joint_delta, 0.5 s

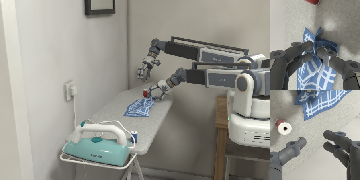R joints 33 93 238 36 -97 -99, 666 -399 1008, 26 53 -81, 27 77 58, 30, tips 0 -24 145, 12 23 147, -12 23 147. L joints -52 81 155 -43 -46 75, 587 -316 920, 76 -16 -63, -65 -11 -75, 6, tips 0 12 145, 12 -11 146, -12 -11 146. Torso joints 659. Camera 209 1355 1451, 27 -92 -28, -96 -28 0

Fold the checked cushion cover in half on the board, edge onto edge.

R500500500500500500499t500500500i500499500m500500500 L506511502537486461520t500510500i500491500m500490500
